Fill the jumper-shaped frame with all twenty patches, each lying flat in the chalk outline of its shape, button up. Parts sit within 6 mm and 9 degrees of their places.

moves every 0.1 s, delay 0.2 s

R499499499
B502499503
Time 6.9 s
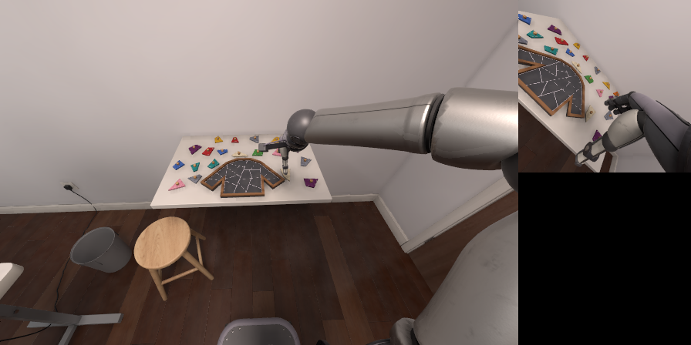C546 R519592354500600500497500600081t513490603i518589604m503590605r489590602e562522274 E498545

B507498512
B515495525
B522493537
B529492548
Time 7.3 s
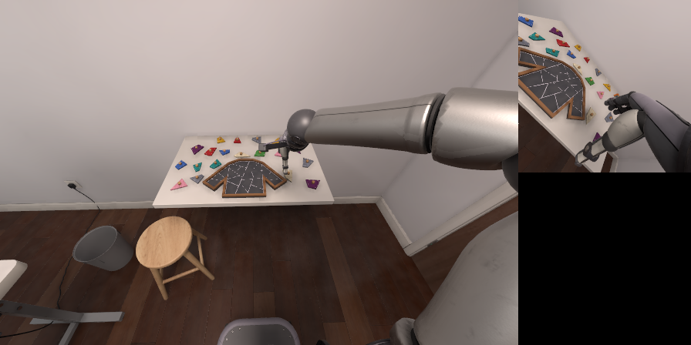C546 R520592355500600500497500600081t513490603i518589604m503590605r489590602e562522275 E498545

B534491557
B538489565
B542488570
B544488574
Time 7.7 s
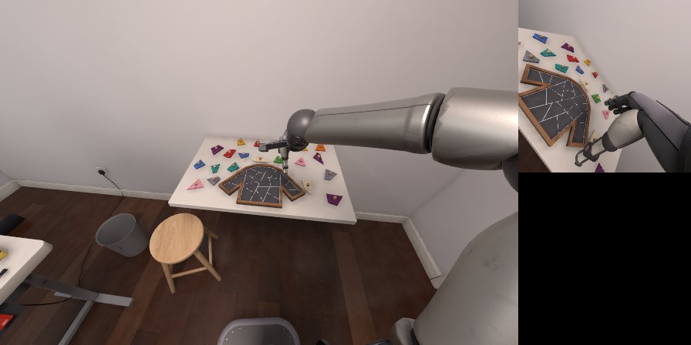C546 R519592354500600500497500600081t513490603i518589604m503590605r489590602e563522270 E498545

B545488576
B545488575
B544489572
B540490568
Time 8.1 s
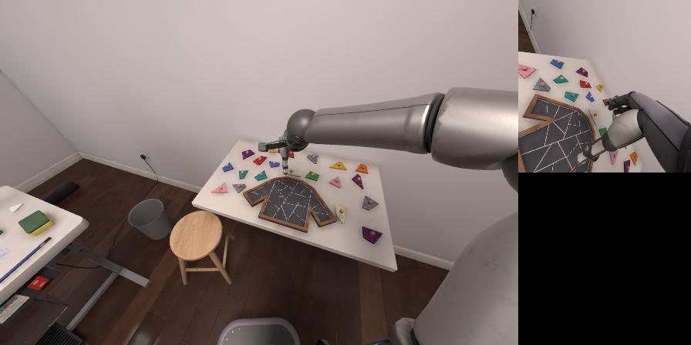C546 R519592354500600500497500600081t513490603i518589604m503590605r489590602e563522270 E498545

B536490561
B531491553
B526492543
B519494532
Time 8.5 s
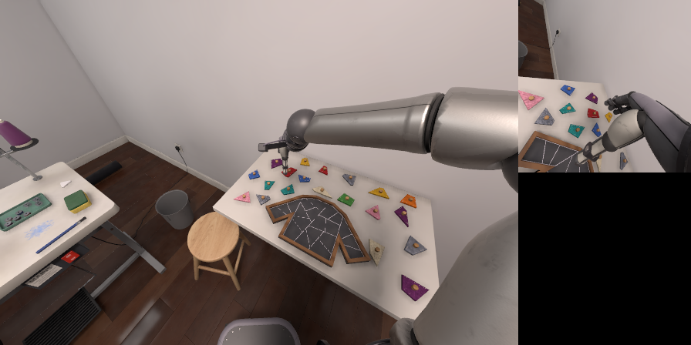C546 R519592354500600500497500600081t513490603i518589604m503590605r489590602e562522271 E498545

B511496520
hold
R499498497
hold
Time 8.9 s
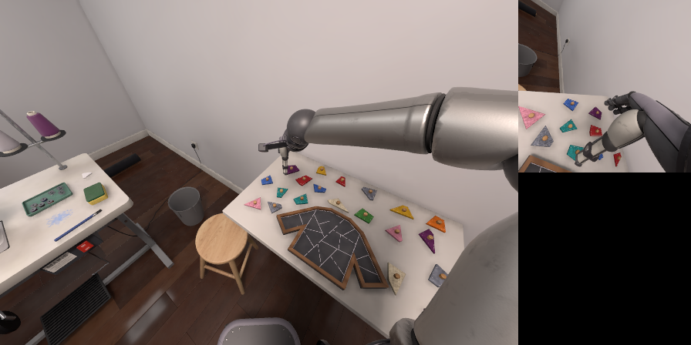C546 R519592354500600500497500600081t513490603i518589604m503590605r489590602e562521273 E498545

hold
hold
hold
hold
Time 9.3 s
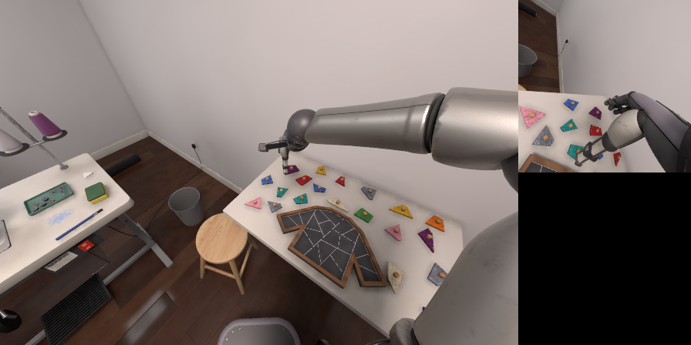C546 R520592354500600500497500600081t513490603i518589604m503590605r489590602e562522274 E498545

hold
E492502
E468509
E434517
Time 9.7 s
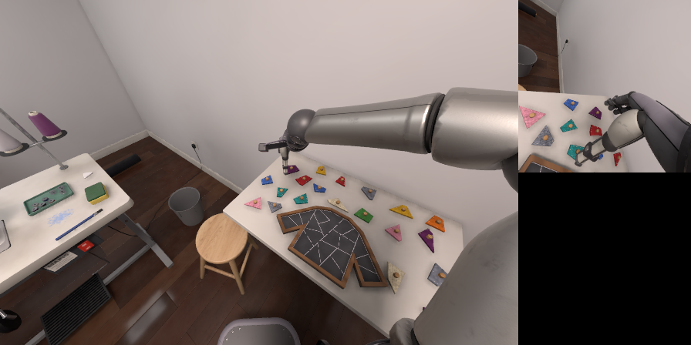C546 R519592355500600500496500600081t513490603i518589604m503590605r489590602e562522274 E498546

E404525
E388529
E390529
E412523
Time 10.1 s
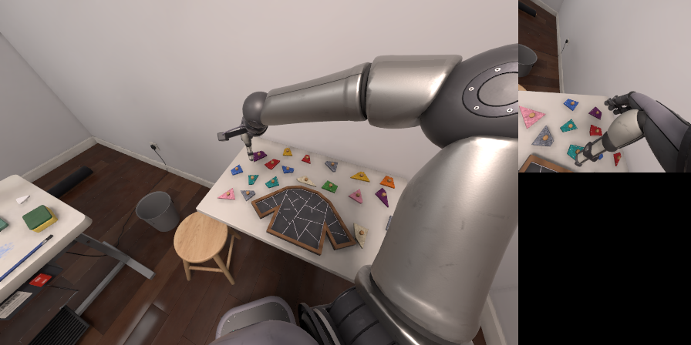C551 R475591354500600500463500593081t513490603i518589604m503590605r489590602e544520294 E478551

E446514
hold
hold
hold
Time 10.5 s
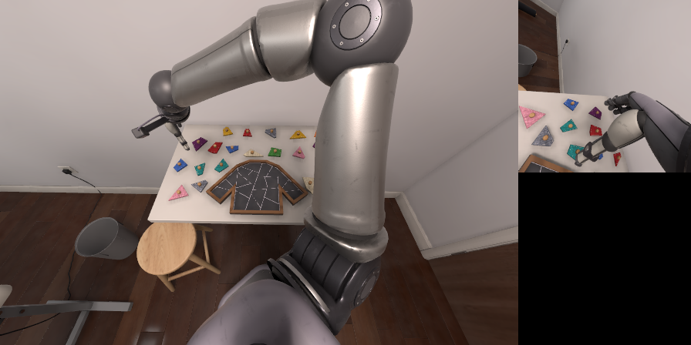C556 R440589343500600500437500577081t513490603i518589604m503590605r489590602e523519305 E461555

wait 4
Ri499500500m500493500r500498500
Ri497500500m500474495r500479500
Ri496500500m501455478r501454487
Ri496500500m502457461r502450465
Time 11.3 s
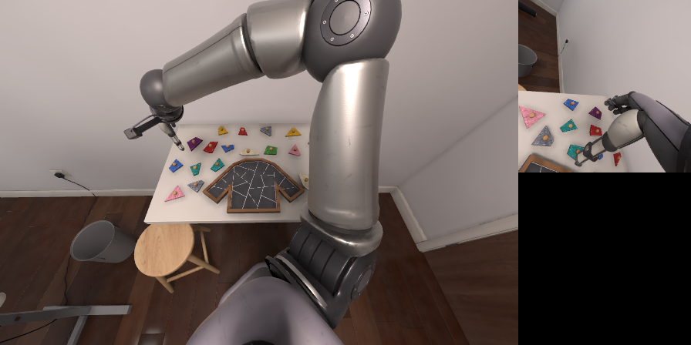C556 R439589342500600500436500577081t513490603i517589604m503579605r489584603e522519305 E460555

Rm501475464r502468455
Rm500492480r501490469
Rm500499493r501499486
Rm500500497r500500495
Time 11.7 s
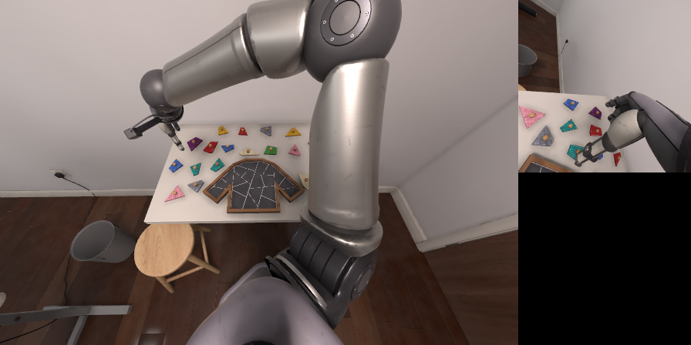C556 R439589342500600500436500577061t513490603i513589604m505537567r491534564e522519305 E460555

R501501500t500504501i500491501
R508505503498497499500t500512501i500484501
R517510508495494497500t500512501i500485501
R527516513492490495500t500513500i500487500
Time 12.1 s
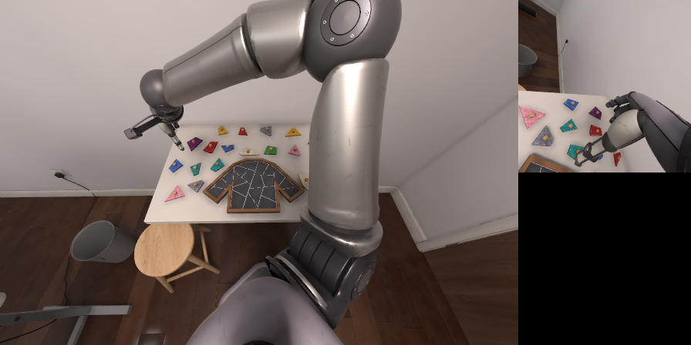C556 R439589342500600500436500577056t513492604i513583605m505537562r491534555e523519306 E460555

R535521518490487494500t500511500i500487500
R543527522489485492500t500512500i500489500
R549531524488483490500t500512500i500495500
R552533526488481489500t500502500i500497500e531542526
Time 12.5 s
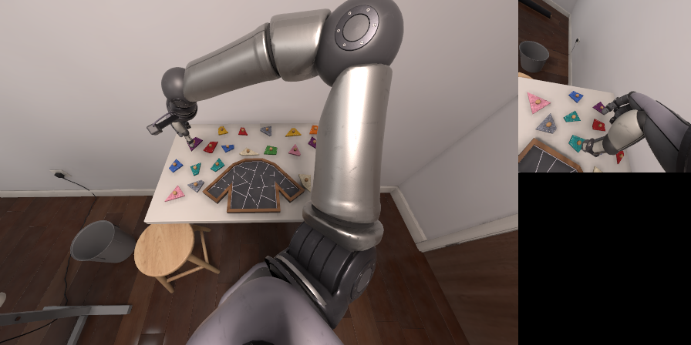C556 R451596348508599489426513566028t513509605i513563605m505537562r491534555e533527314 E460555

R553533526488480488500t500511498i501486497m500500498r500500499e525541522
R552533525488480487500t500503500i500499500m500500501r500500501e517536518
R550532524489481487500t501509499i501492499m501500500r500500499
R545529521491483488500t500499500i499506501m500500501r500500501
